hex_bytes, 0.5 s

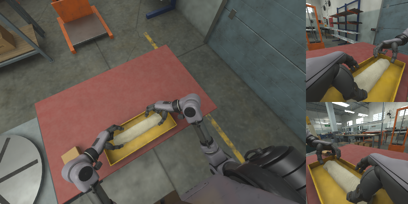R 3 645 153, -44 75 -49, -81 -11 57, 67, tips 15 6 125, 24 87 125, 5 88 125, -11 40 66, -27 37 60. L -165 644 56, 65 75 14, 9 11 -99, 66, tips 15 -6 125, 24 -88 125, 5 -87 126, -11 -40 66, -27 -38 59. Base. Camera 711, 0 93 36, 100 0 0

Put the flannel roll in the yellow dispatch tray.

83D8C84B08008008004EC80080080080080080080080080080080080080080080084C7154C78008008004E8800800800800800800800800800800800800800800800800800800
